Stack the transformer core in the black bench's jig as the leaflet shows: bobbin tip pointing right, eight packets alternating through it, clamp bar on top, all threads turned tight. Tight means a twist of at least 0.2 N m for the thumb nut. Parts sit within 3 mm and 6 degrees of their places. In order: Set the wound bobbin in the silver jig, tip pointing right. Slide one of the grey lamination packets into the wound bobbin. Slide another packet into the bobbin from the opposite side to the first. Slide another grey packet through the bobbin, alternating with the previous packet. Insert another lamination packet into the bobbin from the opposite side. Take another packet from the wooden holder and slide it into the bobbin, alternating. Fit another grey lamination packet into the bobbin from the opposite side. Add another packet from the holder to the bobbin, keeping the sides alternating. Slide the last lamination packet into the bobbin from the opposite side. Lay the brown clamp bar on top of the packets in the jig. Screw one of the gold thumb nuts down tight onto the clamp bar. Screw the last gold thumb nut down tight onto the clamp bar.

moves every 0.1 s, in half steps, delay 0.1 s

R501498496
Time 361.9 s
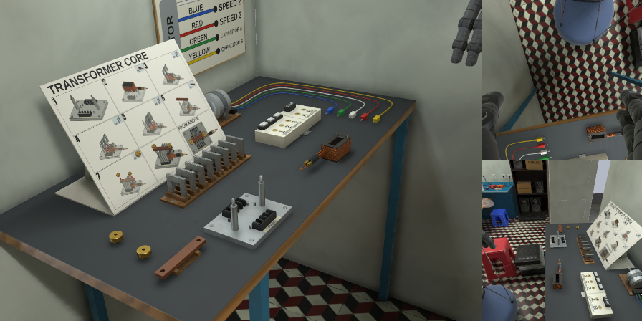C527 R625572508500600500425500434153t500408677i515590678m485590678e720431530

B500500502
B500500508
B500500516
B500500524
B500500532
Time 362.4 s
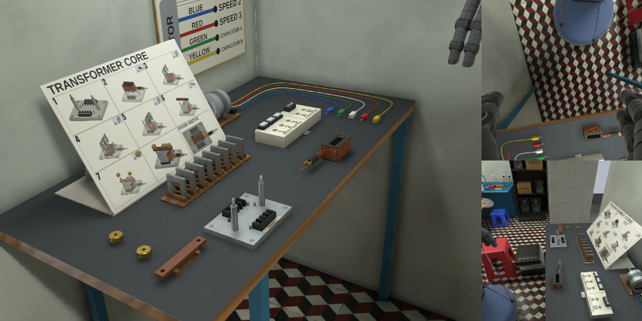C527 R621572507500600500427500432153t500408677i515590678m485590678e716431531

B500500541
B500500548
B500500554
B500500561
B500500567
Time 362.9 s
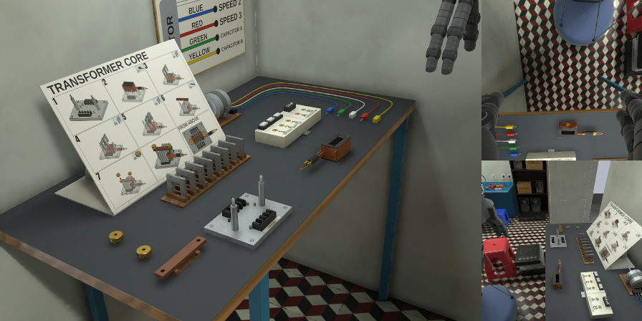C527 R603572498500600500439500421153t500408677i515590678m485590678e695431537

B500500572
B500500576
B500500580
B500500582
B500500584
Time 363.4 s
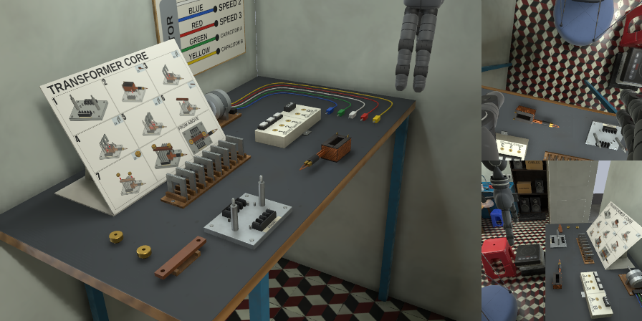C527 R575572474500600500466500406153t500408677i515590678m485590678e647431539

B500500586
B500500586
B500500585
B500500584
B500500582
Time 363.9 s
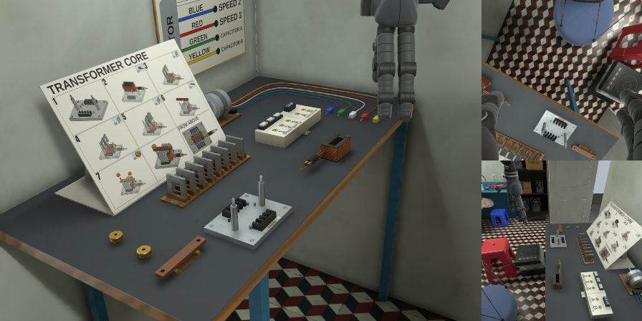C527 R556572446500600500494500400153t500408677i515590678m485590678e612431530

B500500579
B500500576
B500500570
B500500565
B500500559
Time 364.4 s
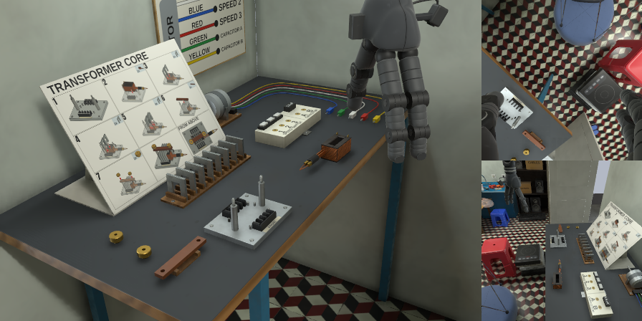C527 R546572411500600501523501403153t500408677i515590678m485590678e571431505

B500500554
R502498498 B500500547
B500500539
B500500531
B500500523
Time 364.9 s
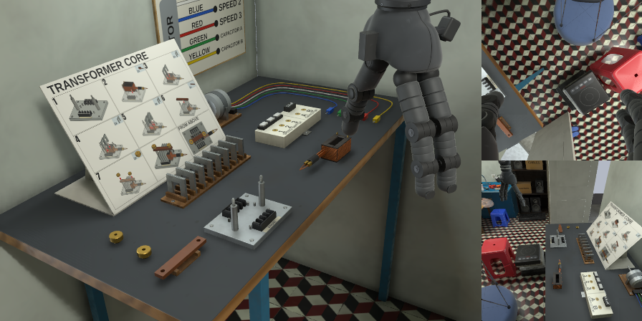C527 R545572393500600501538501407153t500408677i515590678m485590678e557431491

B500500515
hold
hold
hold
hold
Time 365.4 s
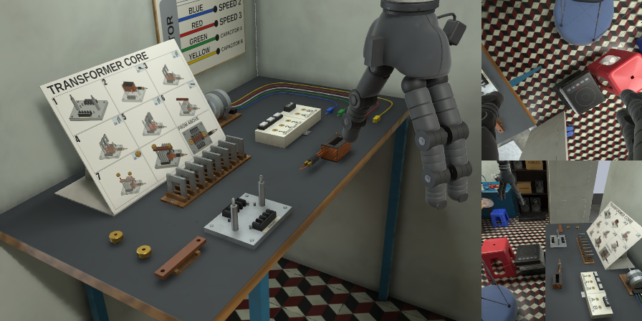C527 R545572389500600500541500409153t500408677i515590678m485590678e552431485

hold
hold
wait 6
R490502513500508500500t500507500i500493500m500493500e480524523
R474508527500518500500t500512500i500488500m500488500e474536541
R457514546500530500500t500511500i500489500m500489500e480540554
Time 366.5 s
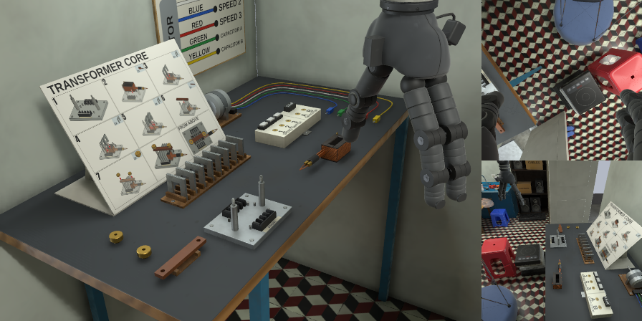C527 R544573390500600500538500407151t500412677i515586679m485586679e549434490

R447518559500538500500t500509499i500490499m500490499e489538561
R444520569502544502500t500507499i500489499m500489499e492544570
R440524576502548502500t500506500i500489500m500489500e495548574
R442526582502550502500t500506500i500488500m500488500e501550579
R445524587502552502500t500507500i500487500m500487500e505552579
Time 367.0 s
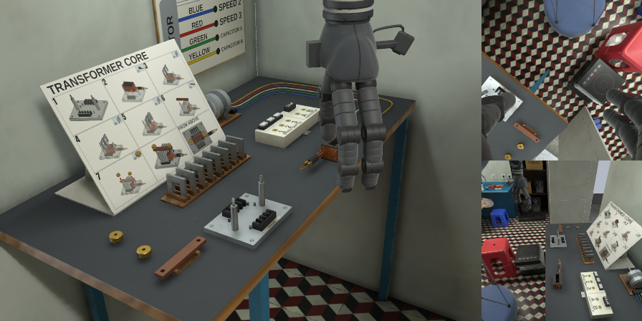C527 R529579408501600499501499400119t500426677i515568678m485568678e548446508

R451524590502552502500t500508500i500488500m500488500
R456524593504552503500t500508500i500488500m500488500
R462524598504552503500t500509500i500488499m500488499
R468522596504550503500t500509500i500488495m500488495
R475522600502550500500t500510500i500488489m500488489
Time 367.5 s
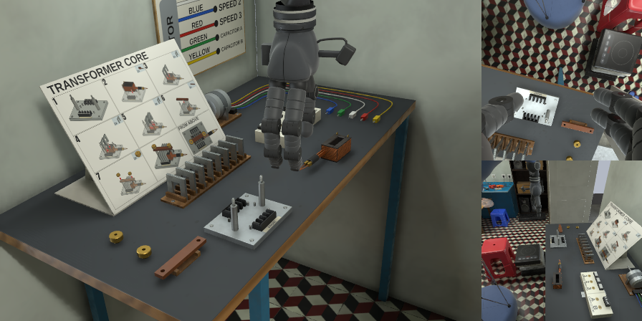C527 R516586432501600499456500410088t500438677i515549677m485549677e553462531

R483522601504548501500t500510500i500494493m500494493
R492522598504546503500t500510500i500496493m500496493
R499518593504544503500t500512492i500497494m500497494
R504516581504538501500t500512487
R506514570504532501500t500509492i500499499m500499499
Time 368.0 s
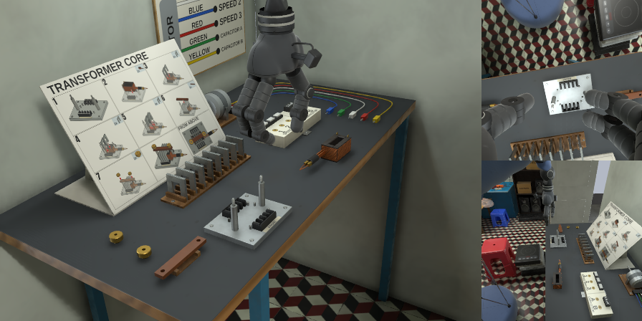C527 R513592456501600498425499434063t500453675i515538666m485538666e563479549

R508512560504530501500t500507501i500494497m500494497e543528537
R511512560504530501500t500498501i500500499m500500499e558484520
R516512569504534501500t500500494e574446507
R522514572504536501500t500505495i500497499m500497499e581432500
R527516579502540502500t500500496i500501500m500501500e586448504
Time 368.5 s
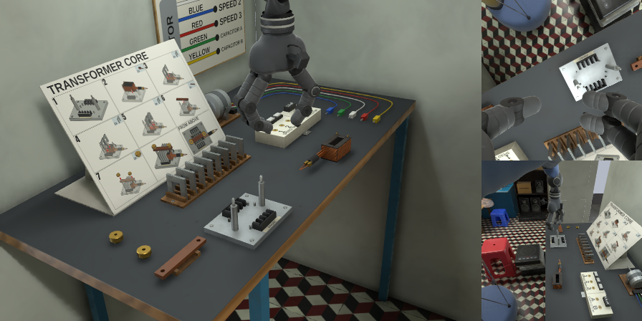C527 R515597474501600499409500458052t500461667i515535663m485535663e577481558

R532518584502542502500t500499498e589474515
R540520589500544500500i500503501m500503501e590488519
R548522588500546500500
R558520585502548500500
R565520580502548500500
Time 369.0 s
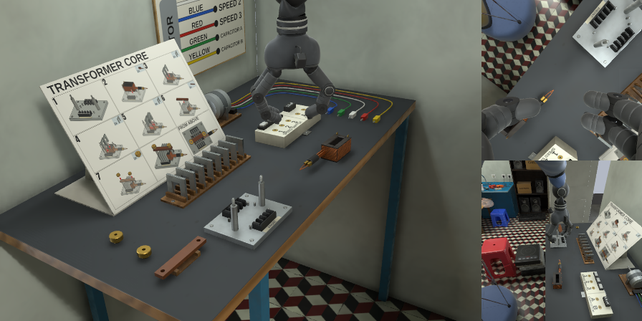C527 R525603499500600499400500501052t500462662i515536663m485536663e605472561

R569520581502548500500
R570520577502546500500
R570522575502546500500
R570524575502546500500
R562532563502538500500
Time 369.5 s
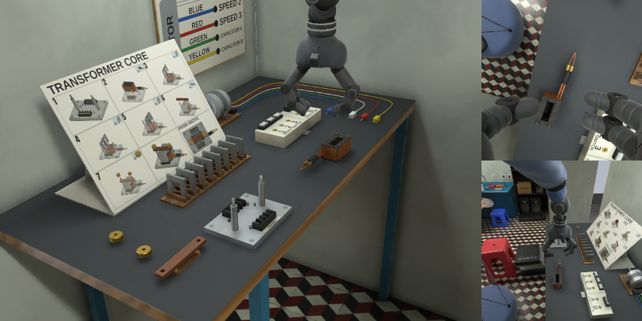C527 R542609517500600500408500539052t500462662i515536663m485536663e626468560

R546546545502528500500
R527550526500516498500
R510544512
R502526502502502500500
R501510496
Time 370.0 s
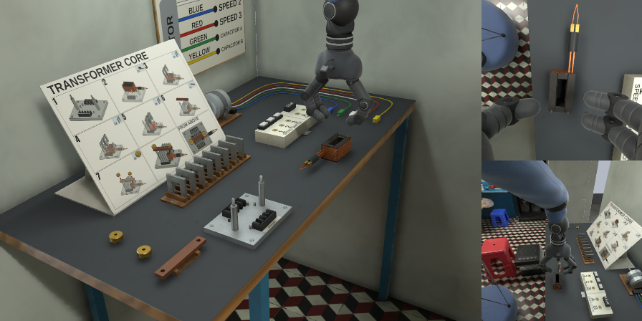C527 R552622529501600499419501559052t500462662i515536663m485536663e633471562

hold
hold
hold
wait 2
R499496496
hold
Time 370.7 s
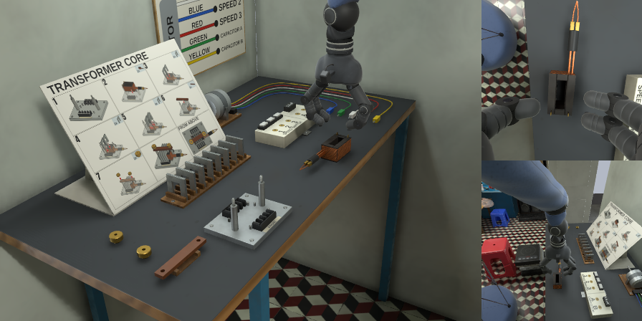C527 R552622528500600500419500559052t500462662i515536663m485536663e633471562

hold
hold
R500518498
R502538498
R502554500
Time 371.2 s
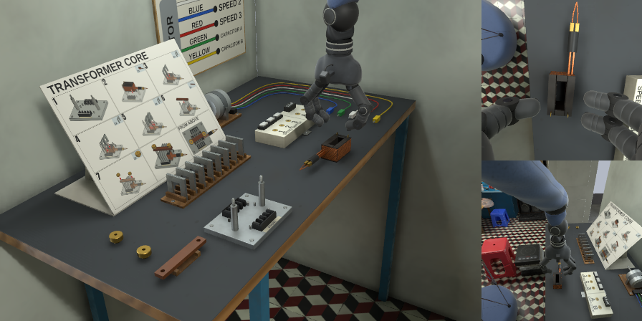C527 R552624528500600500419500559052t500462662i515536663m485536663e631472563

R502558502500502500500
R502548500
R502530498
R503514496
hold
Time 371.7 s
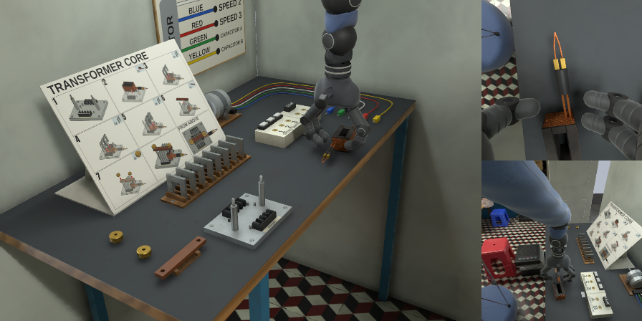C527 R552637528500600500420500560053t500462662i515536663m485537663e624479567

hold
hold
R500478498
R500456498
R500440498
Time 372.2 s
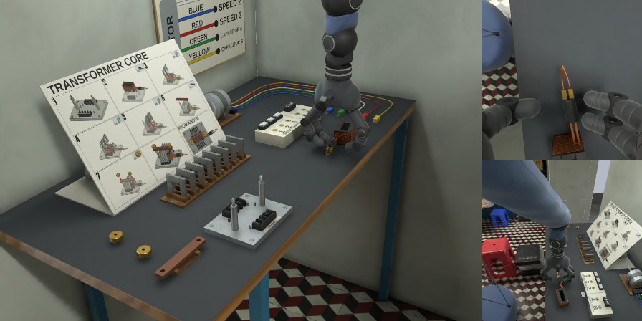C527 R552635528500600500420500560053t500462662i515536663m485537663e626477565

R502436498
R500442498
R500458498e521488493
R500478500
hold
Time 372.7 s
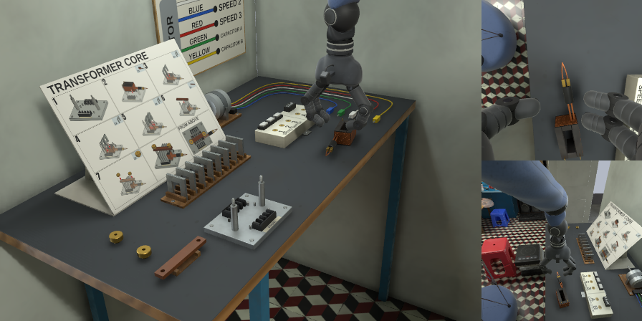C527 R552621528500600500420500560053t500462662i515536663m485537663e633471562

hold
hold
R506496513500494500500
R516496531500488500500
R523496552500484500500
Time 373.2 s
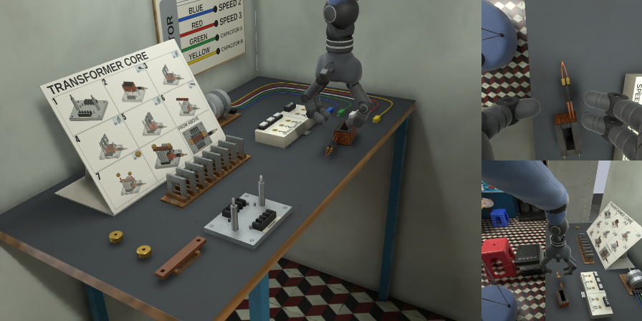C527 R552621529500600500419500558053t500462662i515536663m485537663e634470562

R529498563500480500500
R530498569500478500500
R529498563502478500500
R523498550502482500500
R515498533500488500500
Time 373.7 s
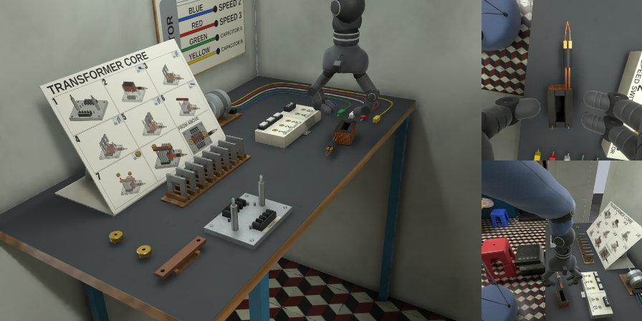C527 R559621545500600500410500543053t500462662i515536663m485537663e644467558

R508498517
hold
R500498498502500500500
hold
hold
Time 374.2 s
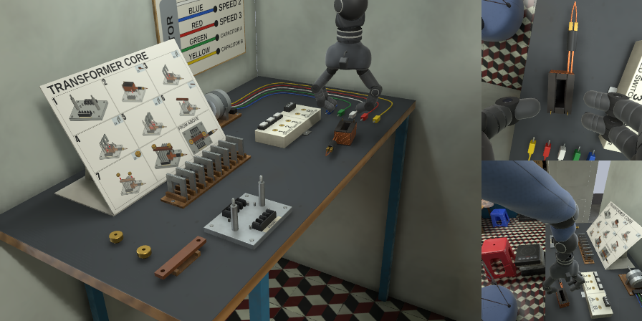C527 R562622550500600500407500538053t500462662i515536663m485537663e647466557

R501510496
R501526496
R498542498
R498548500
R501548496
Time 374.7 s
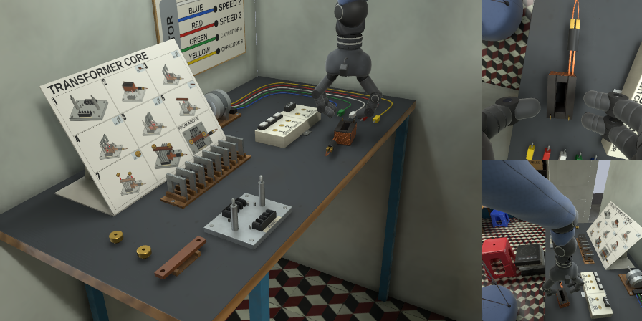C527 R561628550500600500407500538053t500462662i515536663m485537663e642471561

R501540496
R503530496
R500518498
R500508498
hold
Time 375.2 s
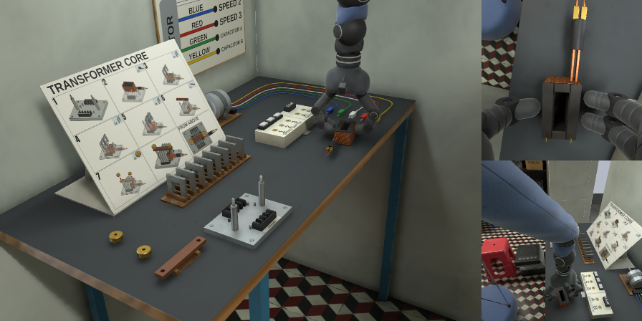C527 R562637550500600500407500538053t500462662i515536663m485537663e639475563

hold
hold
Rt500506497i500495497m500495497
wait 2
Rt500497501i500496499m500497499
Ri500495500m500495500
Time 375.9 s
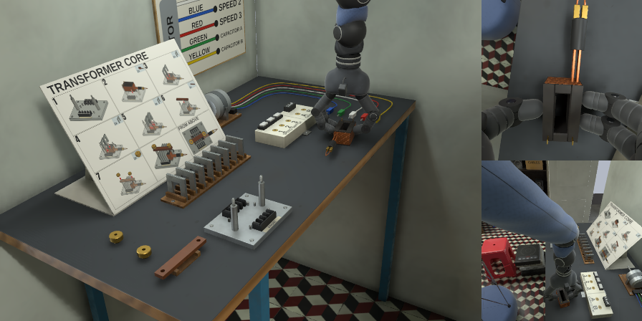C527 R562637550500600500407500538043t500467659i515532660m485532660e639475564

Ri500495500m500495500
Ri500495500m500495500
Ri500495500m500495500
Rt500502498i500499499m500499499
Rt500506497i500498498m500498498
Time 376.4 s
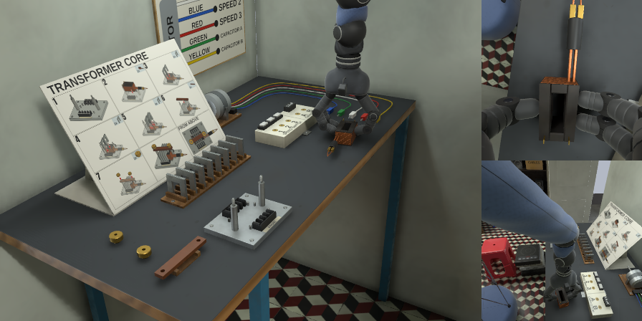C527 R562637550500600500407500538042t500463661i515527661m485527661e639475564

Rt500509496i500496497m500496497
Rt500509497i500494498m500494498
R500486498i500494498
R500468498e513494496
R501444496500498500500m500494498
